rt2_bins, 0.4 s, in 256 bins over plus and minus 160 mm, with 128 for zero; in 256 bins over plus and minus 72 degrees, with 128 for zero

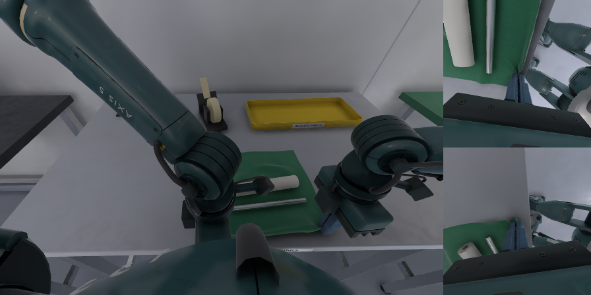R 278 -180 22, -11 -3 -99, -96 -24 11, 2. L 228 44 22, -4 0 -100, -97 -22 4, 2. Base. Head 8 45. Camera 109 11 389, 70 10 -71, 14 -99 0

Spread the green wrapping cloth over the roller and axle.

0 132 129 135 128 129 128 255 131 129 133 128 131 128 255 128 128 128 128 128
